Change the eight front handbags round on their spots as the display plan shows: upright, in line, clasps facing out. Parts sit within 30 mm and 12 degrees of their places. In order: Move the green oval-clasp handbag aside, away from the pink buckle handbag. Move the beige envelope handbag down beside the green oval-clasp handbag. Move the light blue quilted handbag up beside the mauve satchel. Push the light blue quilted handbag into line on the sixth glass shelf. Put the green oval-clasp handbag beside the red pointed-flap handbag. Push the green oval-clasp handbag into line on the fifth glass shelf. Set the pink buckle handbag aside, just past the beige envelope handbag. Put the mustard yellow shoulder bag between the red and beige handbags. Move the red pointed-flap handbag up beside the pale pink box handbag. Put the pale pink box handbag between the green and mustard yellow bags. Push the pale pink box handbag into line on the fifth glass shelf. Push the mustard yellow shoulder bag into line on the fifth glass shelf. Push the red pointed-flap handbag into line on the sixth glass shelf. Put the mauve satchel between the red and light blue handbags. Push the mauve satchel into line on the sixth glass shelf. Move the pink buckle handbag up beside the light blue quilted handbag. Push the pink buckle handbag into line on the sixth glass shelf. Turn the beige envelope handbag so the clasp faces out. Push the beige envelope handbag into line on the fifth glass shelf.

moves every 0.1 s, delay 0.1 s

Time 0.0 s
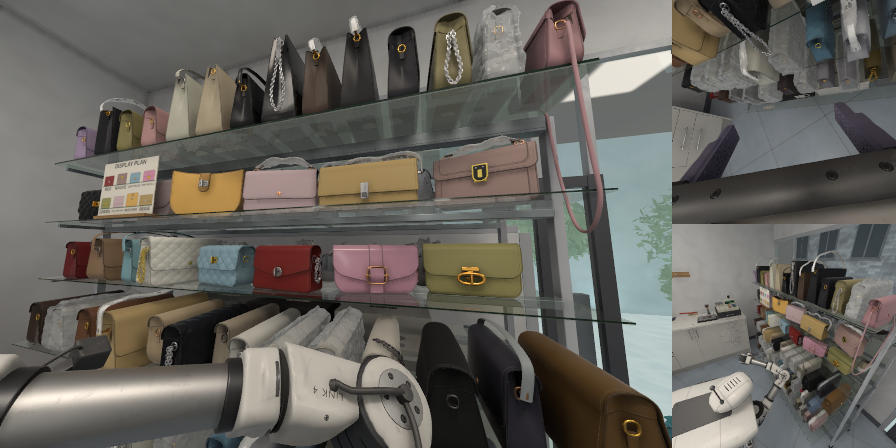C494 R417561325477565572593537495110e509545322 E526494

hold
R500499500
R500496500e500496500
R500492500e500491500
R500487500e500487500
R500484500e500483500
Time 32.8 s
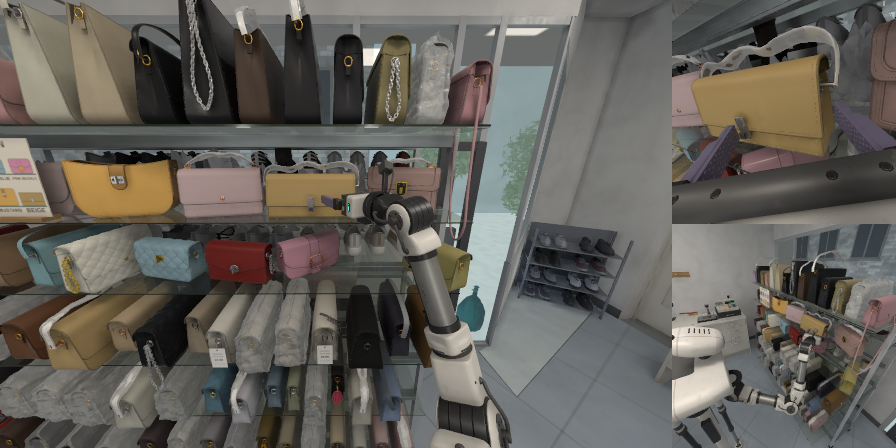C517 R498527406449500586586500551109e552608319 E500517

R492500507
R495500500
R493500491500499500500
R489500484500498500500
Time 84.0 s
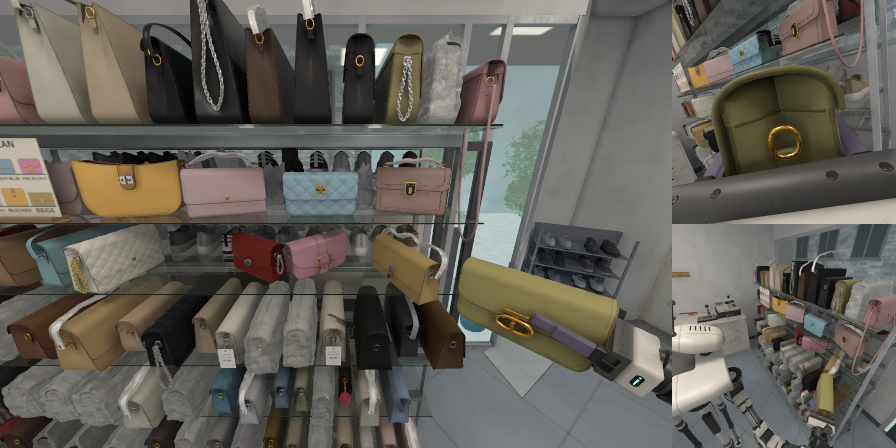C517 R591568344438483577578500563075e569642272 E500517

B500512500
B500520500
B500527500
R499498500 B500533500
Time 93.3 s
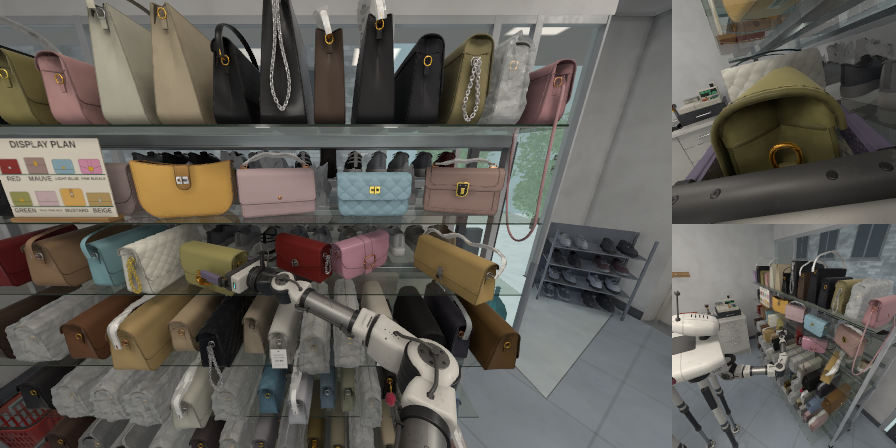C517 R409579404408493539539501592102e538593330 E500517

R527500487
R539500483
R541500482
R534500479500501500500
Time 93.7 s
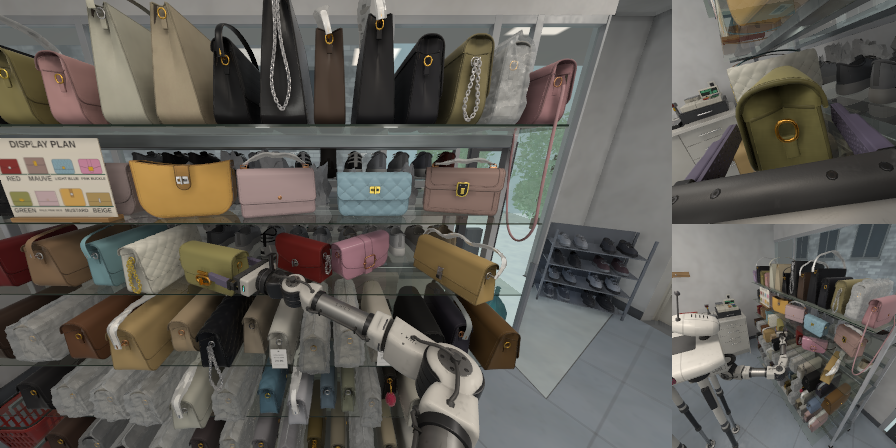C517 R421579399408493540540500592102e550593322 E500517

R525501474500504499500
R506501468499509498500
R486502464499513498500e504466494
R472504461498516498500e492463504
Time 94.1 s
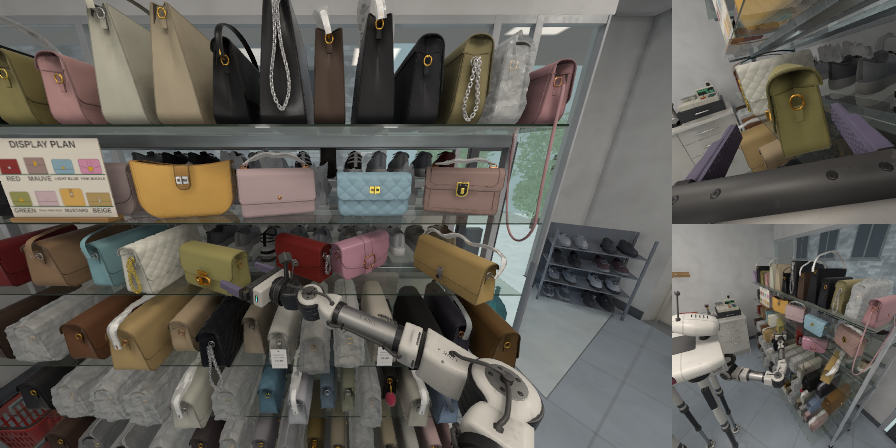C517 R429579390411495546546500589102e559588316 E500517

R469506461498517497500
R469504470498516497500
R467503483499515498500
R468502503499513499500
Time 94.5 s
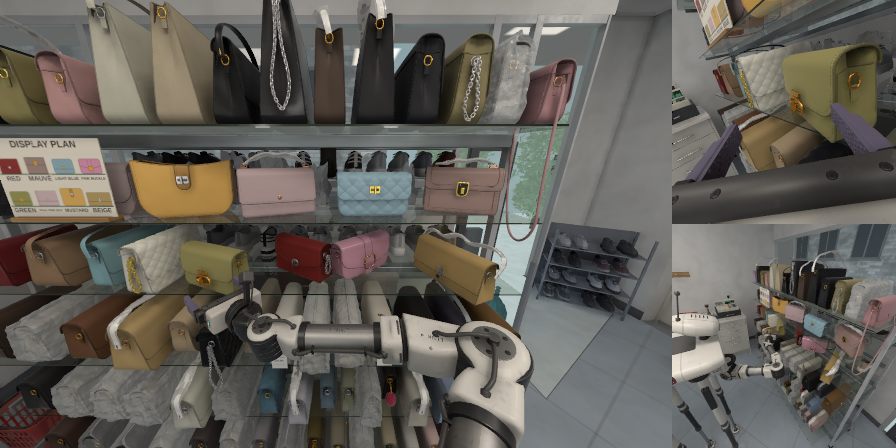C517 R418581374424499565565500576102e551572320 E500517

R472501519499510500500
R486499527500506500500
R501499528
R510500528
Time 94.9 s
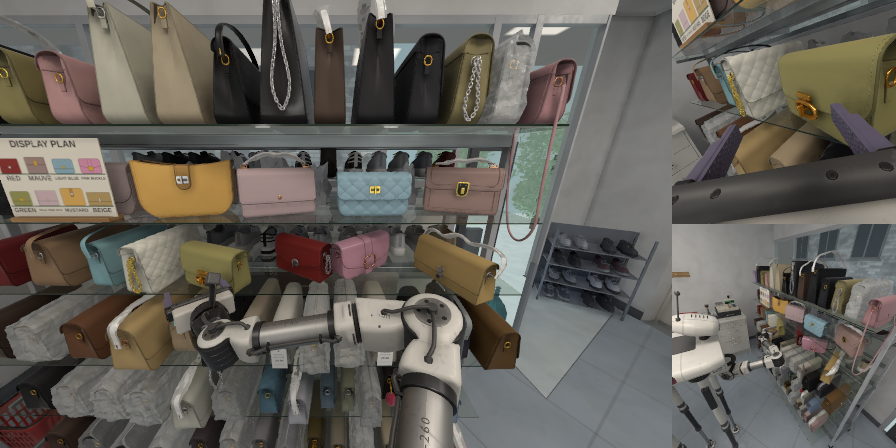C517 R407581381434500576576500566102e535569328 E500517

R511500528
R508501528
R506500527
R504500524
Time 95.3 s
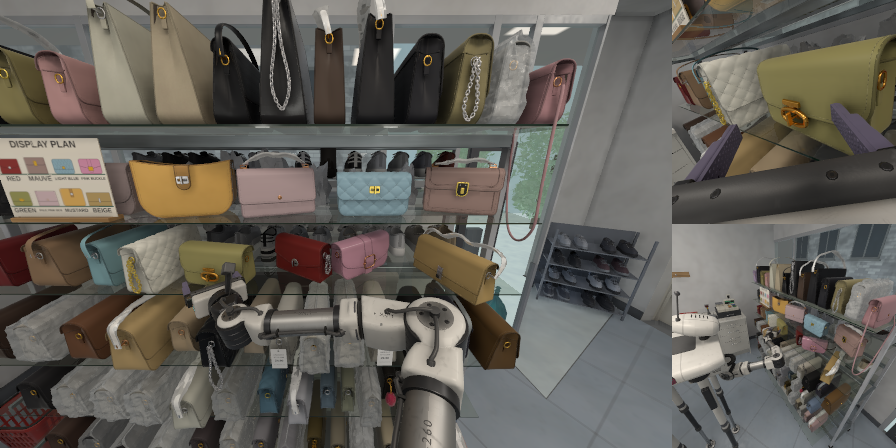C517 R410581391434500575575500566102e537570328 E500517

R503500521500500500508
R509500503
R519500480
R523499462
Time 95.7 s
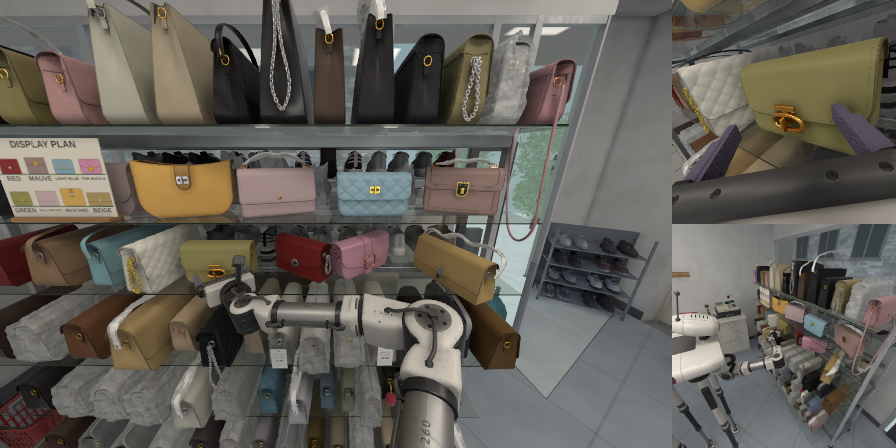C517 R414582397434500576576500566110e541571326 E500517

R521499455
R517500453
R516500454
R511499467
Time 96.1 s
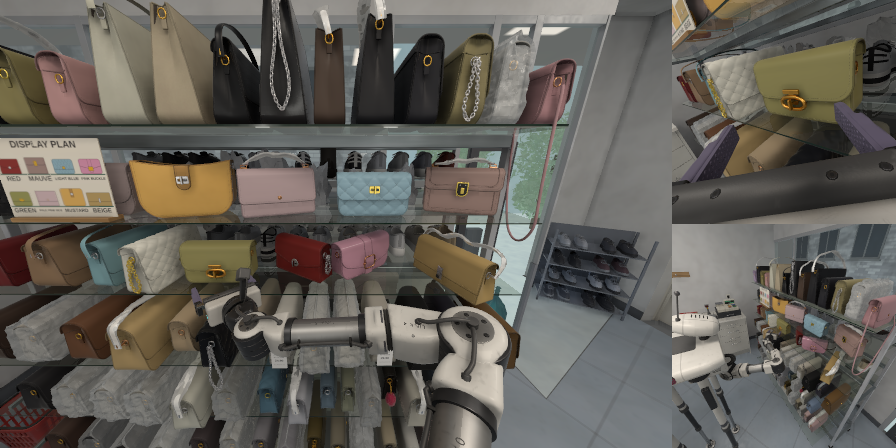C517 R422582378434500576576500566110e551569319 E500517

R505500485
hold
hold
R500500499
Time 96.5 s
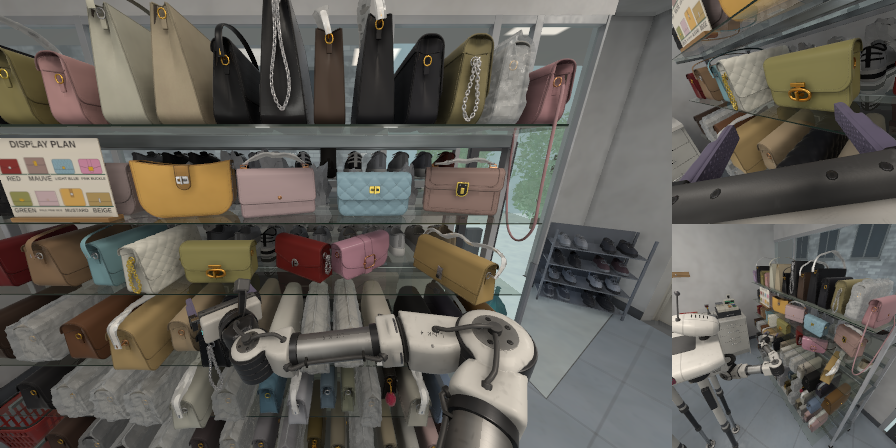C517 R425582372435500576576500565110e552568318 E500517

Re502513502
R500500500e505533505
R500500501e504547507
Re500553507
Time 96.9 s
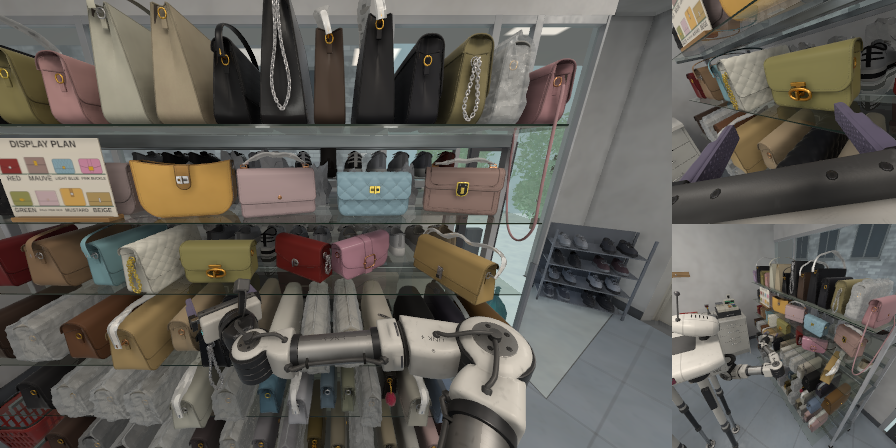C517 R425582372434500575575500566110e553579319 E500517

Re498552505
R500500500e496552503
Re492552502
Re487551501
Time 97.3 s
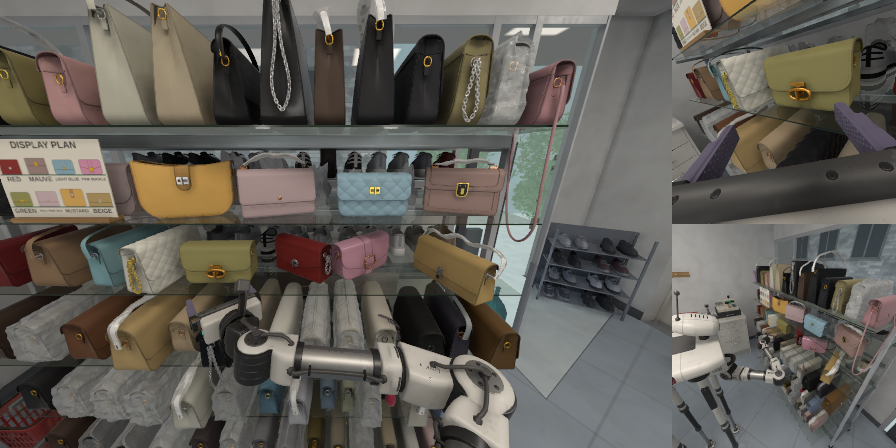C517 R424581372434500575575500566110e552601321 E500517

R501500500e486551498
Re481550497
Re478550496
R500501500500501500500e474548495
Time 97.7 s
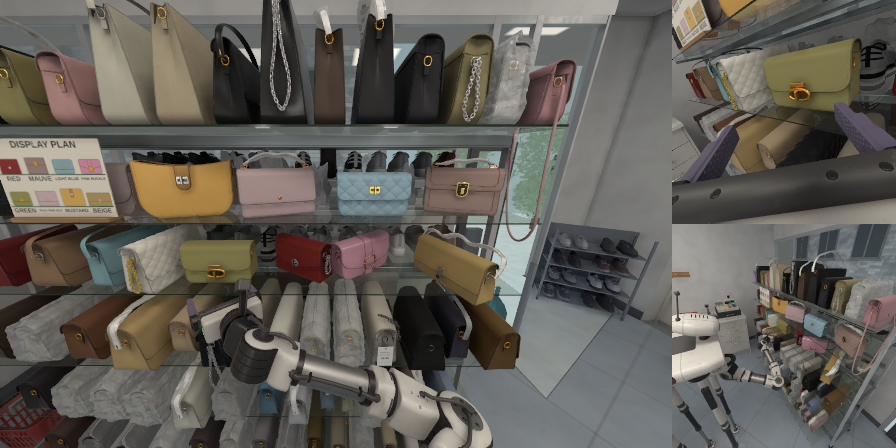C517 R424582372434501575575500566110e544622320 E500517

Re472546493
R500500500e470543492
Re468541490
R500501501e466538489
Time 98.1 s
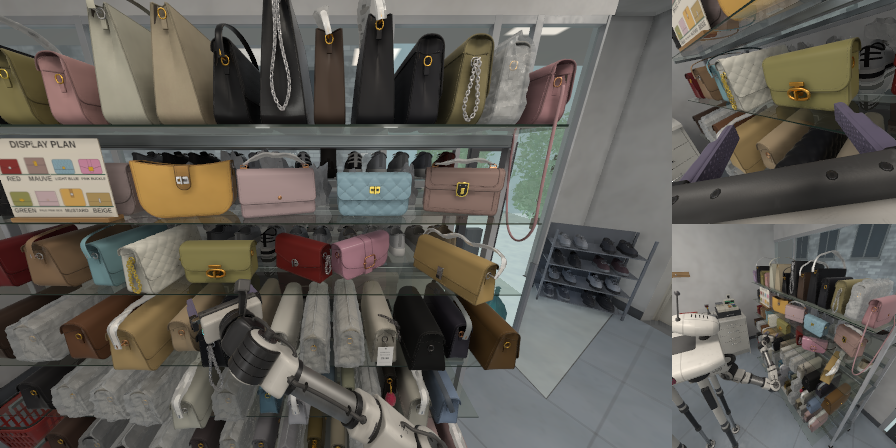C517 R424582372434500575575500566110e532640317 E500517

Re464535488
Re463532487
Re463528487
R500501500e464524487
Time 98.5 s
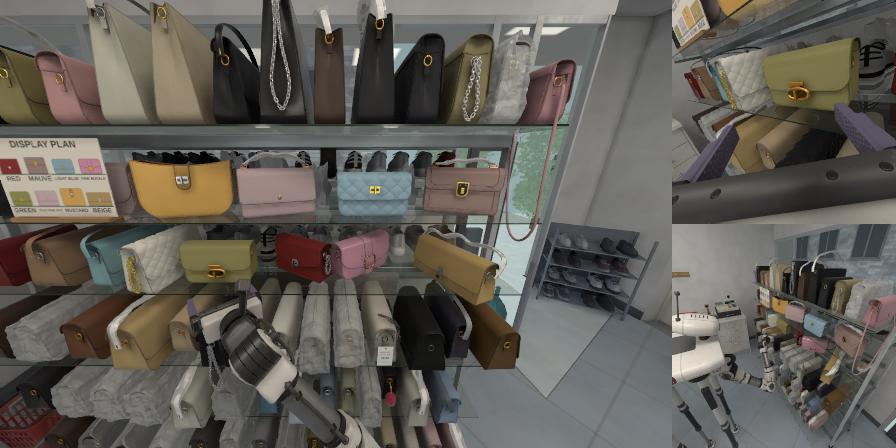C517 R424582372434500575575500566110e517653311 E500517

Re465521486
R501501501e465518486
Re473513489
R500501500
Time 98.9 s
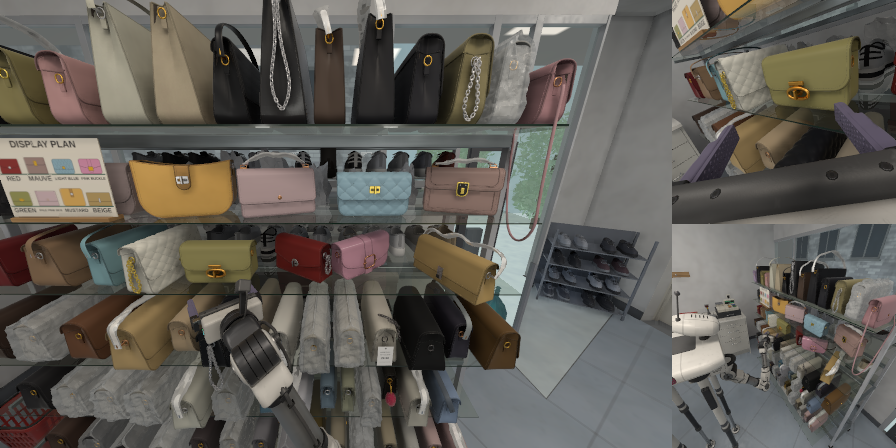C517 R425581372434500575575500566110e506659307 E500517

hold
hold
R503500501
R520499506e522496501
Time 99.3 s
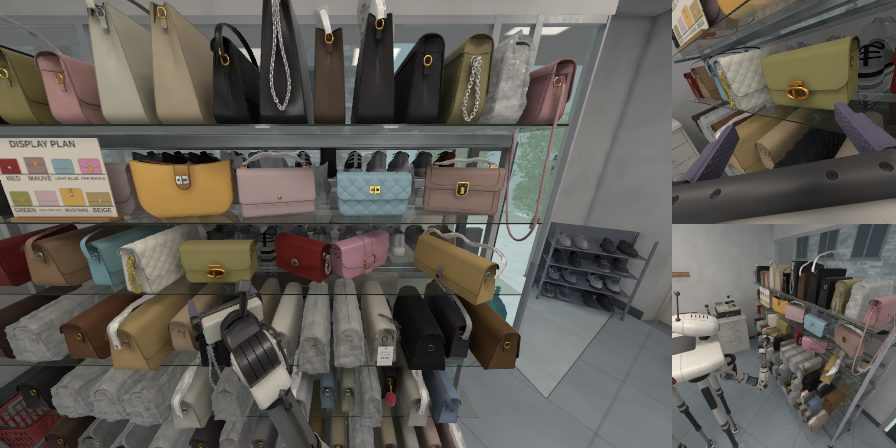C517 R424582372434500575575500566110e503661306 E500517

R539499512500499500500e546492500
R551499515e560488497
R552499516500498500500e562485493
R550499515e563482490
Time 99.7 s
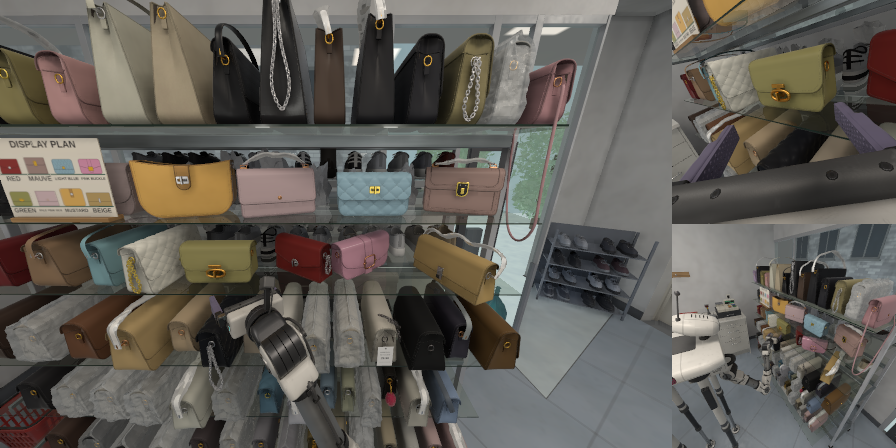C517 R438582376434500575575500566110e518658305 E500517

R550499515e564477486
R551499515500499500500e564473481
R551499515500498500500e557472478
R547500514500498500500e555467476
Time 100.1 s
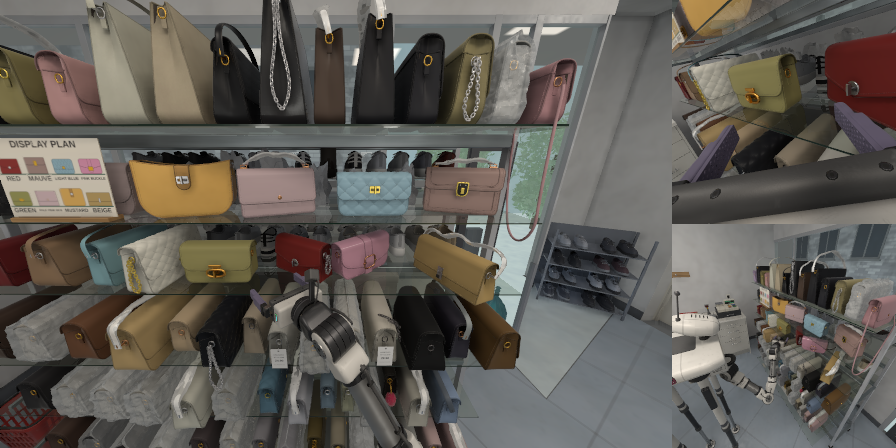C517 R459581383432500574574500568110e544649300 E500517

R542499513500498500500e563448473
R534499510e558441474
R523499506e540451480
R513500504e525461486
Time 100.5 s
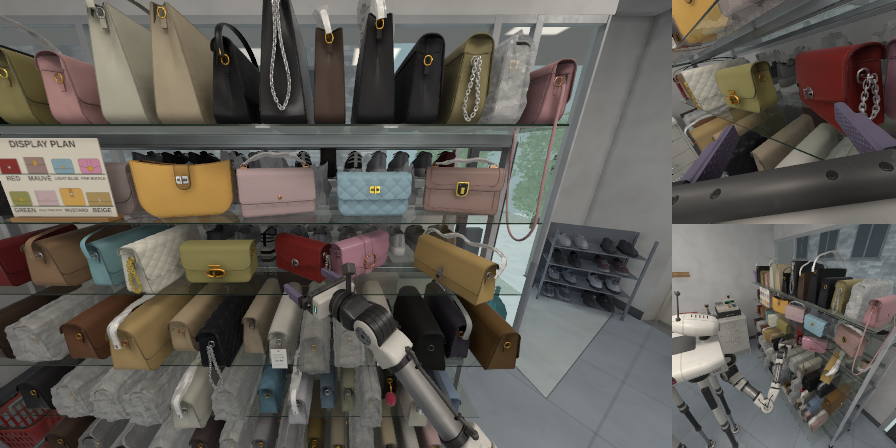C517 R478581389431500572572500569110e572626287 E500517

R510500504e521461488
R510500503500499500500e520454488
R509500502e520445486
R511500504e516432487
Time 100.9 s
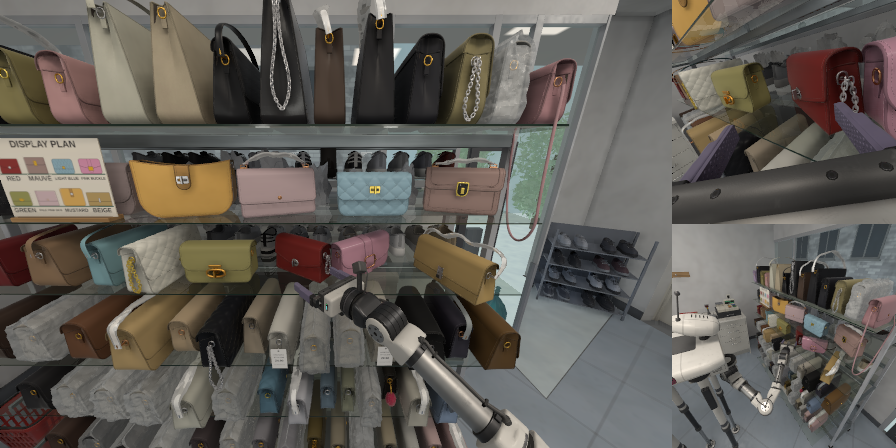C517 R482581391430500572572500570110e580607282 E500517

R511500505
R512500504e501403487
R522500506500499500500e490394488
R536499510e485414489
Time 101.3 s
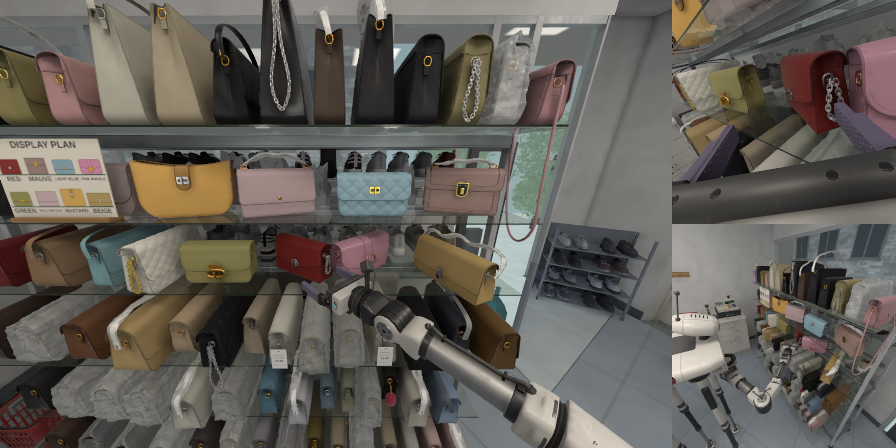C517 R486582392431500572572501569110e583583278 E500517

R529499515500498499500e489464501
R507501524e495503517
R488501527
R481500525
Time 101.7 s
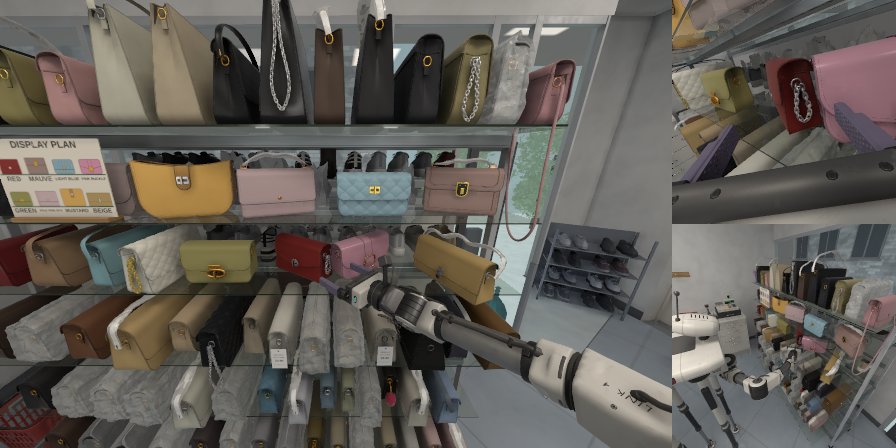C517 R496582401429500571571500571110e578564282 E500517

R481499521
R482500522
R483500523
R483501524
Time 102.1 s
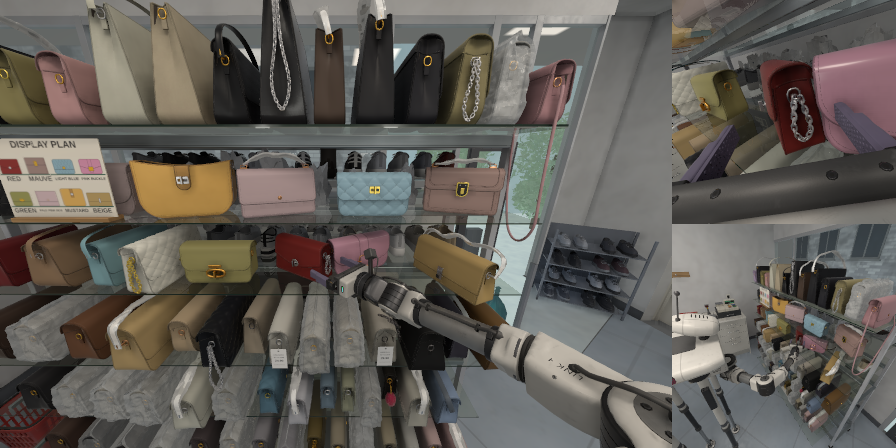C517 R488581410430500571571500570110e574568292 E500517

R494500509e493497510
R512500482
R526499460
R526498450e522493449
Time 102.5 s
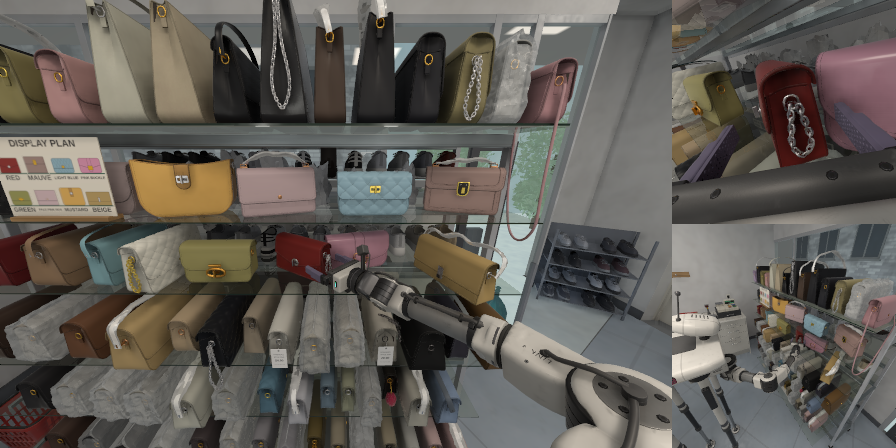C517 R489581409430500571571500570110e577567287 E500517

R517499459e514492460
R507501479e507495478
hold
R499500500
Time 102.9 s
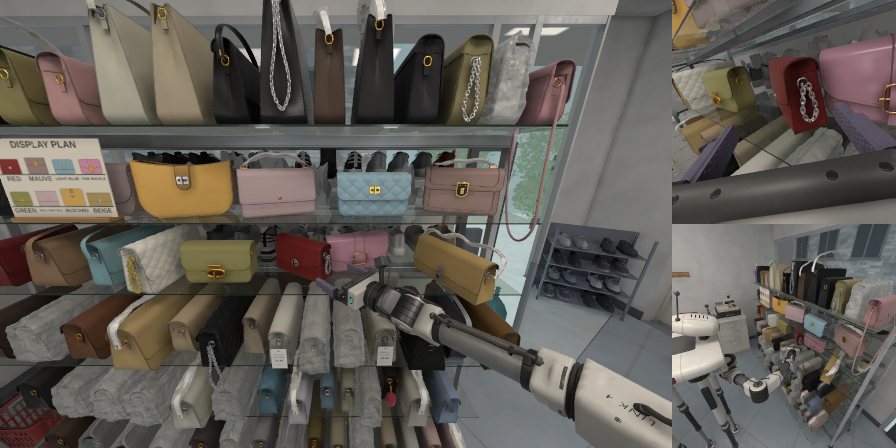C517 R495581396430500571571500570110e581566277 E500517

hold
R504500488
R513500469
R520499453e508489450
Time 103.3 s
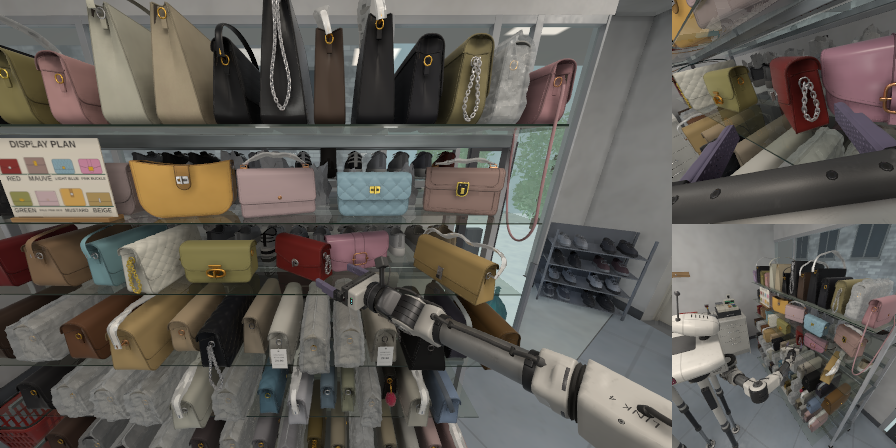C517 R496582393430500571571500570110e582565270 E500517

R521499448
R522500449e502489442
R527501453500500500500e498489442
R536500463500502500500e495492448
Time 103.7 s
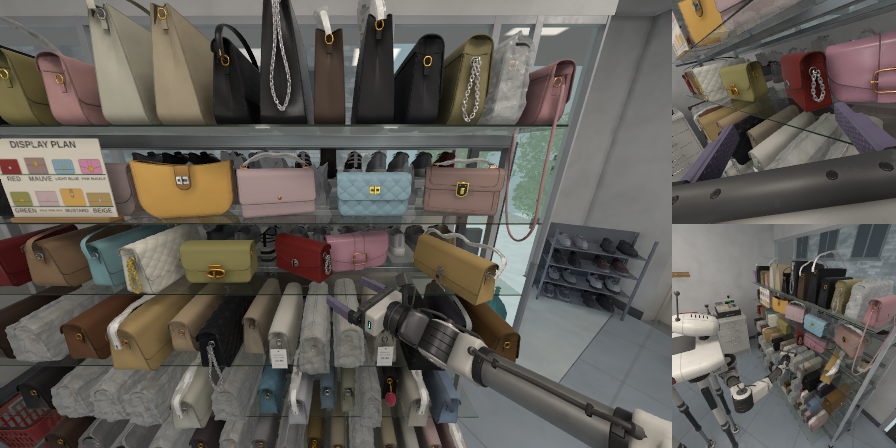C517 R506582372430500572572500570110e584561247 E500517

R546500479500504500500e494493460
R553500493500505500500e495498472
R557501501500506500500
R557500503500506500500
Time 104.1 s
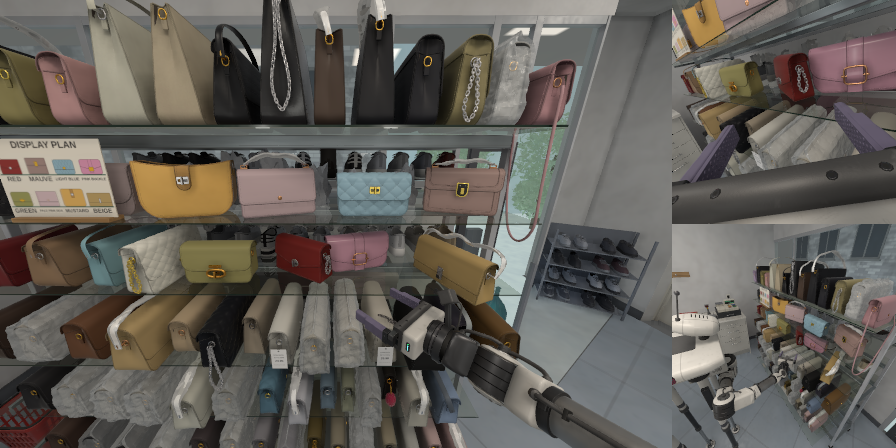C517 R522582365434500575575500566110e582560235 E500517

R557499504500507500500e499503490
R557500504500507500500
R557501503500507500500
R554501508500507500500e501500503
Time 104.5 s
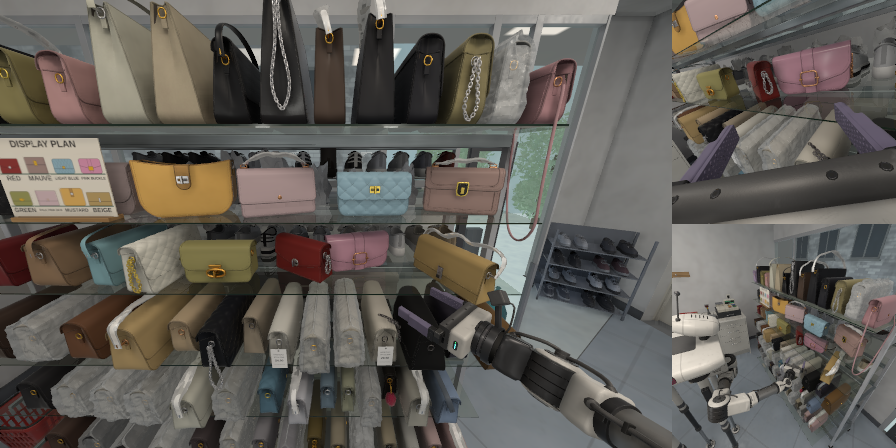C517 R549581366442500582582500558110e581560230 E500517

R547500517500507500500e503501513
R527500529500505500500e506503524
R500501541e508508534
R479500548e507508541
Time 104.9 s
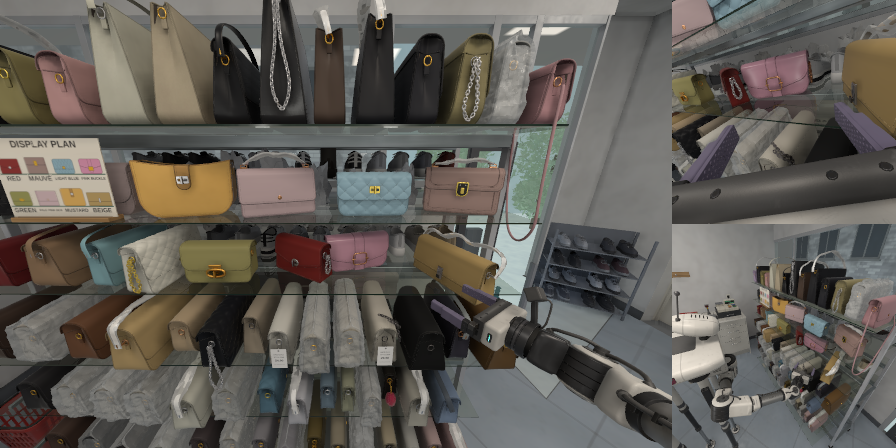C517 R565581373449500586586500551110e582561235 E500517

R472500549500501500500e505509543
R471499549
R471499549
R471500549
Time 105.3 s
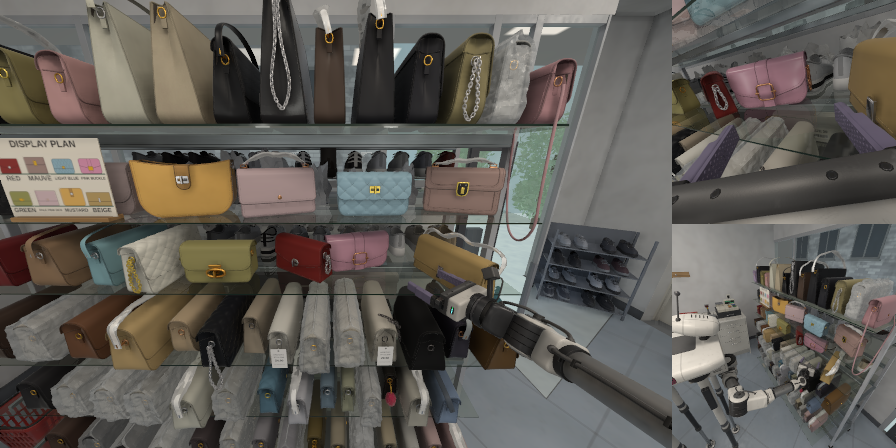C517 R554581395449500586586500551110e585566258 E500517

R471501549e494508548
R471500549e491508549
R471500548e488508549
R477500538e489507537
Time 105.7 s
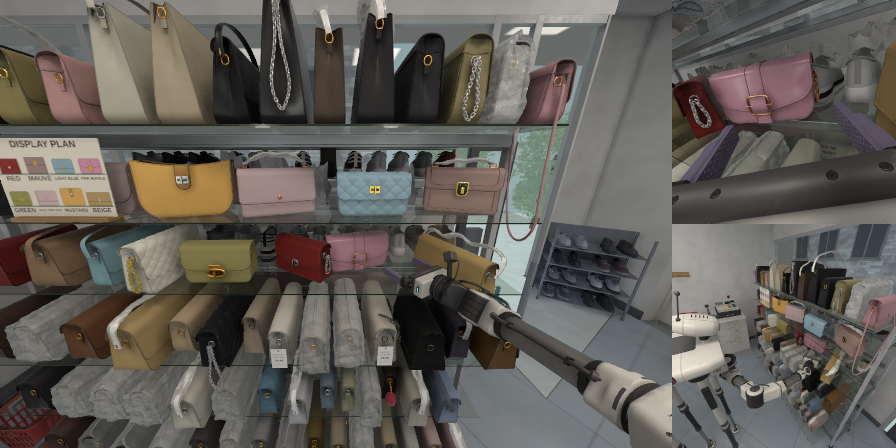C517 R544581413449500586586500551110e582568273 E500517

R487501519e493502520
Re498500505
hold
R500499500500500501500
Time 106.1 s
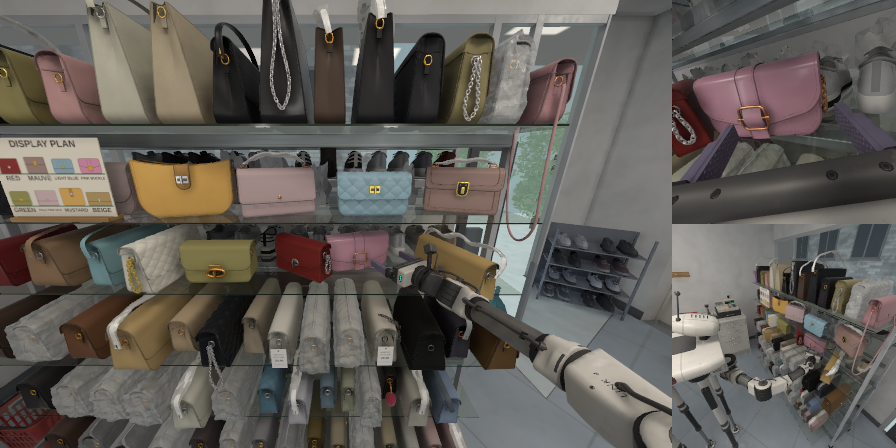C517 R537581423449500586586500551110e579570283 E500517

hold
hold
hold
hold
Re503510498
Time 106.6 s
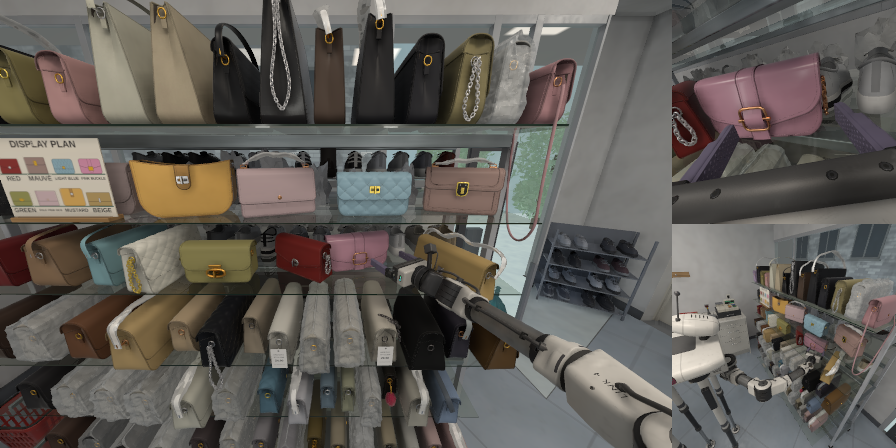C517 R537581423449500586586500551110e579570283 E500517

Re505519498
Re505521498
Re504520498
Re503518498
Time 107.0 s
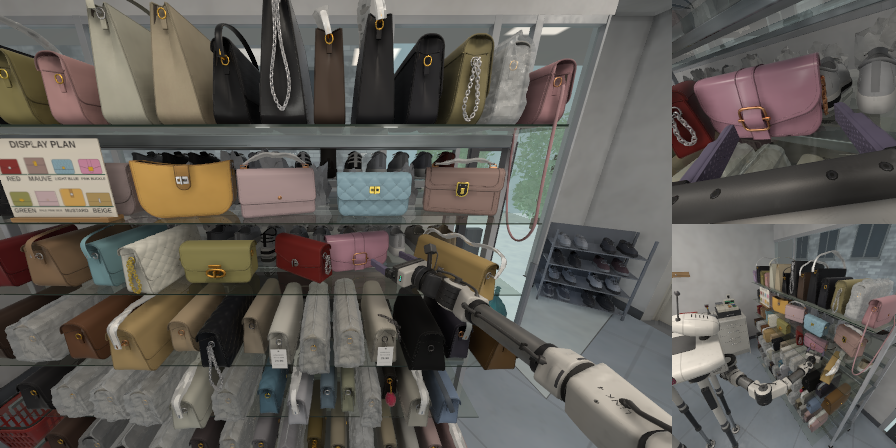C517 R537581423449500586586500551110e581578282 E500517

R500501500e502519501
Re502518499
Re501516501
R500500500e501518500
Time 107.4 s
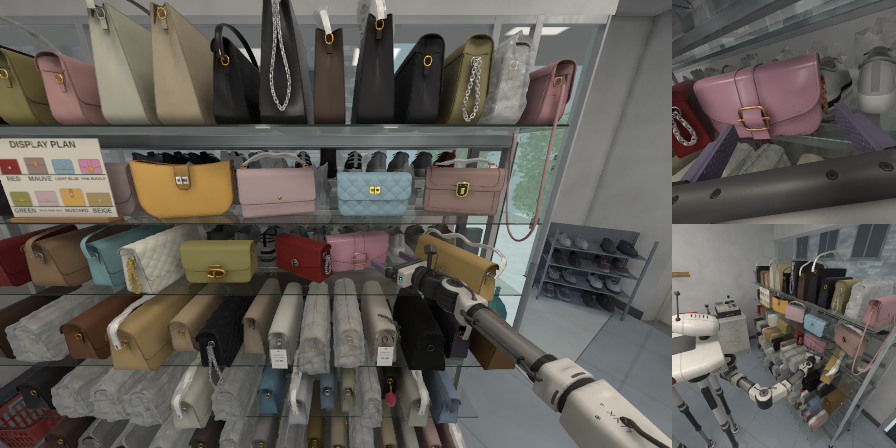C517 R537581423449500586586500551110e582584282 E500517

Re500517502
hold
hold
hold
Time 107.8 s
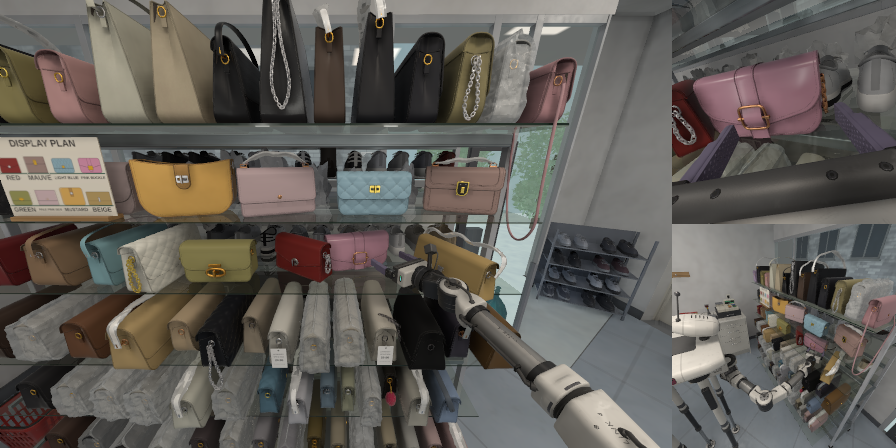C517 R537581423449499586586500551110e582589283 E500517

hold
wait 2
R501500500
hold
R501500500500501500500
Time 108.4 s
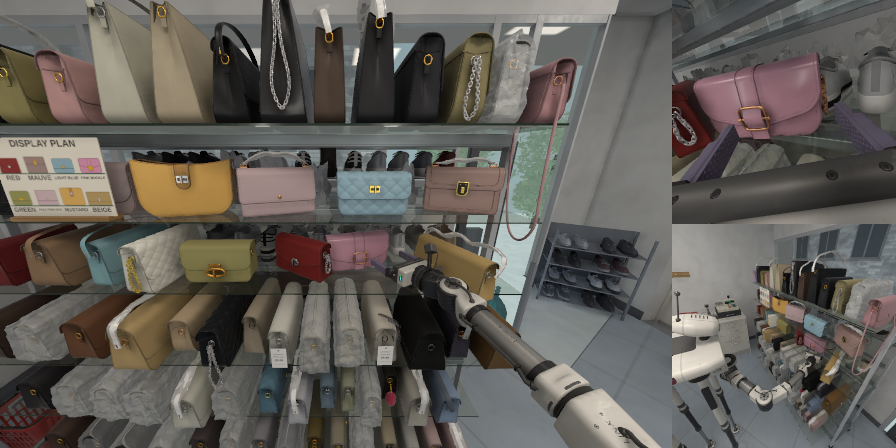C517 R537581423449499586586500551110e582589283 E500517

hold
R500501500
hold
R500501500499500500500
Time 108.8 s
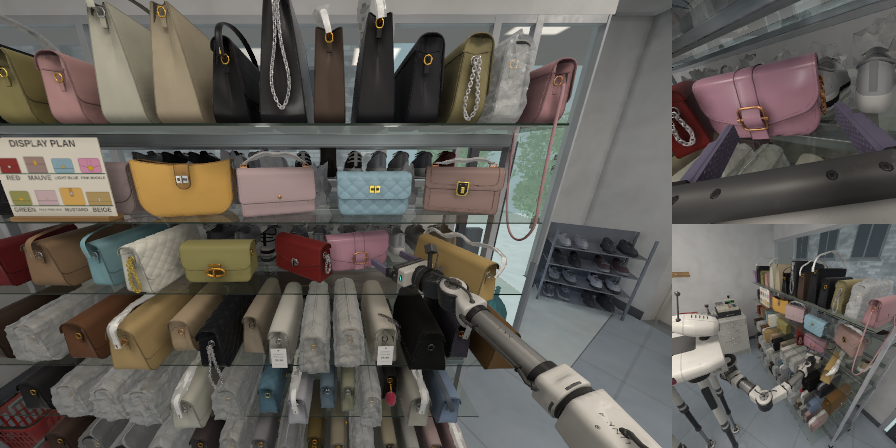C517 R538581423450499587587500550110e582589283 E500517

hold
R500500500
hold
hold
R495501510500499500500
